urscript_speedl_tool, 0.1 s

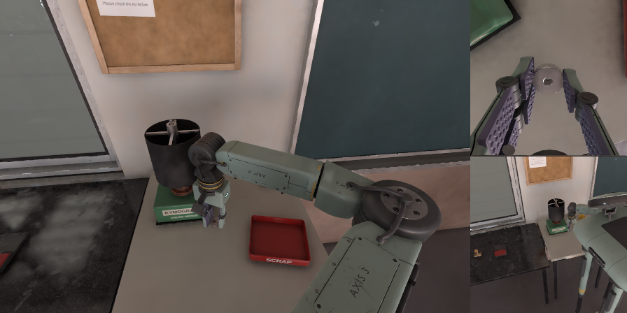R -60 535 416, 1 100 0, 92 -1 -39, 29. Base. Camera 614, 0 59 81, 100 0 0

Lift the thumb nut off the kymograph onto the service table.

speedl(in_tool([-0.022, 0.004, 0.149, 0.03, -0.02, -0.03]), a=5)
rq_move(212)
set_base([0.000, 0.000, 0.00])
